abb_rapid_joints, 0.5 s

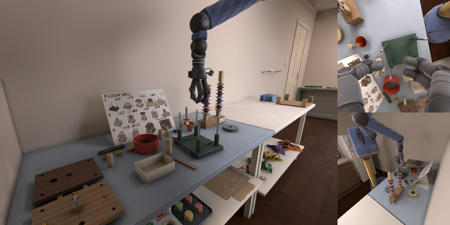R joints 46 114 -72 125 -62 1 12, 310 -719 230, -1 0 -100, -3 100 0, 44, tips 0 -34 158, 15 32 160, -15 33 160. Torso joints 797. Base. Camera 608 9 376, -19 -95 -25, -98 20 -1
MoveAbsJ [45.8,113.7,-72.2,124.7,-61.7,0.5,12.3], vmax, fine, tool0;
g_MoveTo 43.9;
Set_thumb [0.0,-34.0,158.3];
Set_index [15.2,32.4,160.3];
Set_middle [-15.2,32.5,160.2];
Set_torso [797.4];
Set_base [0.0,0.0,0.0];

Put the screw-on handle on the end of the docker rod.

MoveAbsJ [43.3,98.5,-65.2,120.8,-68.2,-5.6,-18.8], vmax, fine, tool0;
g_MoveTo 43.7;
Set_thumb [0.0,-34.2,158.4];
Set_index [15.2,32.3,160.6];
Set_middle [-15.2,32.1,160.5];
Set_base [0.1,0.0,0.0];
